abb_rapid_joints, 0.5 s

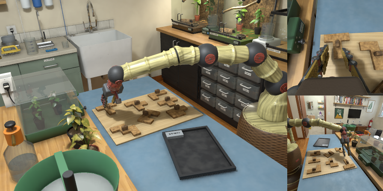R joints -13 42 32 28 -40 68 83, 902 26 873, 34 -54 -77, -85 -53 0, 40. Torso joints 22. Base. Camera 560 1257 1524, 11 -89 -44, -99 -9 -6
MoveAbsJ [-12.6,42.2,32.2,27.6,-40.1,67.9,82.9], vmax, fine, tool0;
g_MoveTo 40.1;
Set_torso [22.4];
Set_base [0.0,0.0,0.0];

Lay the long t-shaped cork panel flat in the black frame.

MoveAbsJ [-10.6,41.5,32.8,28.3,-39.9,64.9,80.5], vmax, fine, tool0;
Set_base [0.0,0.1,0.0];
